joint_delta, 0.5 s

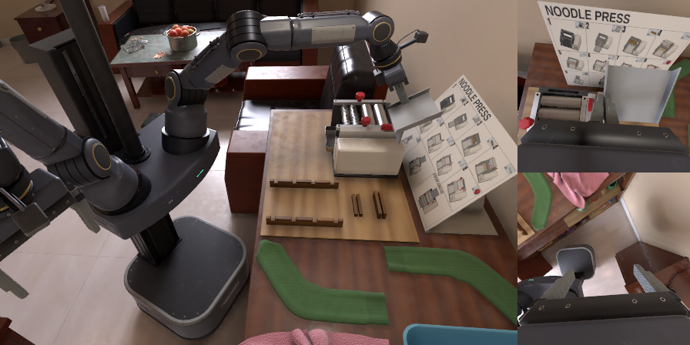R joints 49 1 36 80 -20 94 -16, 363 -406 393, 0 0 -100, 0 -100 0, 110. L joints -19 56 -79 56 47 59 -14, 676 413 283, 45 21 -87, 43 -90 1, 2. Torso joints 509. Base. Camera 766 -461 786, -41 59 -69, 85 52 -6

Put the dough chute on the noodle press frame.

R500500500501500499500500 L688465548420550522376498 B500500500
